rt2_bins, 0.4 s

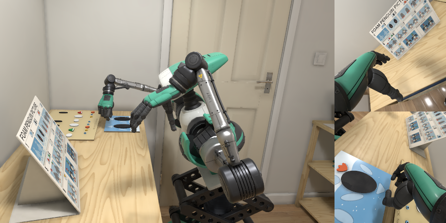R 506 -365 50, -2 -4 -100, 15 99 -4, 17, tips 17 24 106, 17 70 108, 7 44 74, -10 40 66, -21 39 59. L 338 330 273, 1 0 -100, -100 1 -1, 96, tips 15 12 123, 21 -106 124, 4 -106 125, -13 -107 122, -28 -104 102. Base. Camera 428 1100 561, -15 -94 -29, -99 14 7

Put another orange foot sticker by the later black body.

0 194 133 122 136 127 133 208 128 128 128 128 128 128 128 128 128 128 128 128 128 128 128 128 128 128 128 128 128 0 128 128 128 128 128 128 128 128 128 128 128 128 128 128 128 128 128 128
